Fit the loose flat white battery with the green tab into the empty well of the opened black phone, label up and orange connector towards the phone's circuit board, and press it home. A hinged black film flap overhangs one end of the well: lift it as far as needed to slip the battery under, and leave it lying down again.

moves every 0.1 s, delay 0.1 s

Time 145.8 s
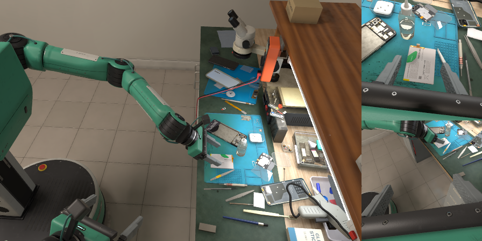C547 R463639315535556575591498458110e373667261 L533696393576564495494500400072e436663472

L509511500498500499500e500499491
L511515500e500497490
L508513500498500499500e500499491
L503509500
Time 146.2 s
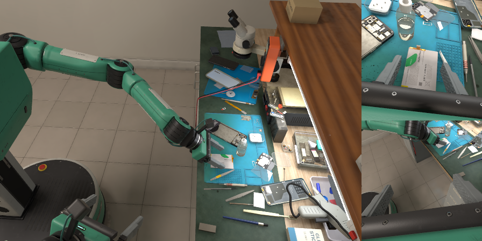C547 R463639315535556575591498458110e373667261 L537702393577564494494498400072e436663469

hold
L499500501
L499499501500500500486
hold
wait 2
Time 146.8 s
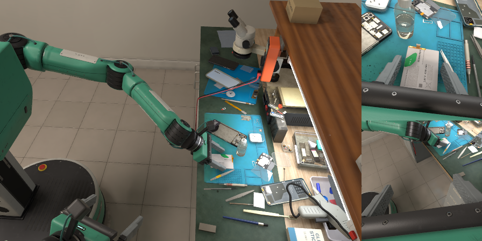C547 R463639315535556575591498458110e373667261 L538704393577564494494497400072e436663468

hold
hold
hold
hold
L499498501500500500492
